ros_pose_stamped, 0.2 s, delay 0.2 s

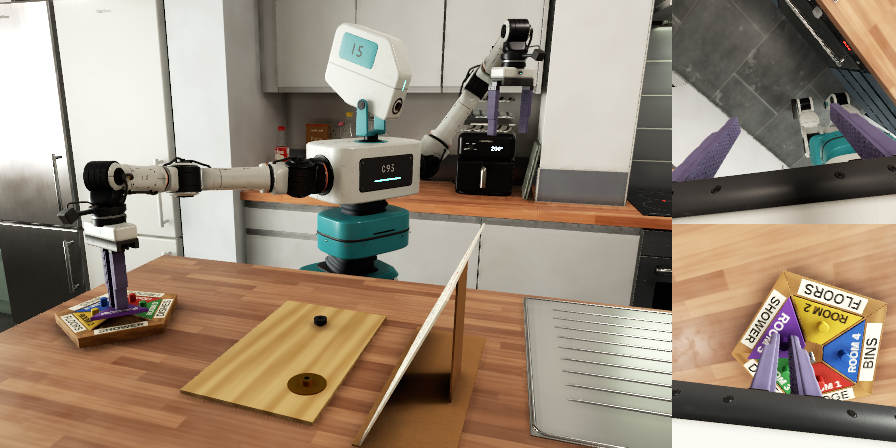R 194 -773 64, 6 -1 -100, -97 -25 -6, 14. L 362 250 376, 0 0 -100, 0 -100 0, 128. Base. Camera 1263 -991 488, -78 57 -25, 59 81 0
right_pose: {position: {x: 0.1937, y: -0.7726, z: 0.0639}, orientation: {x: -0.792, y: 0.610, z: -0.029, w: 0.014}}
right_gripper: {position: 0.0137}
left_pose: {position: {x: 0.3623, y: 0.2502, z: 0.3764}, orientation: {x: 1.000, y: 0.001, z: 0.000, w: 0.000}}
left_gripper: {position: 0.1280}
base: {forward: 0.0000, left: 0.0000, turn_left: 0.000}

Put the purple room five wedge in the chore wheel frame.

right_pose: {position: {x: 0.1918, y: -0.7723, z: 0.0449}, orientation: {x: -0.791, y: 0.610, z: -0.044, w: 0.023}}
right_gripper: {position: 0.0000}
left_pose: {position: {x: 0.3626, y: 0.2501, z: 0.3762}, orientation: {x: 1.000, y: 0.001, z: 0.000, w: 0.000}}
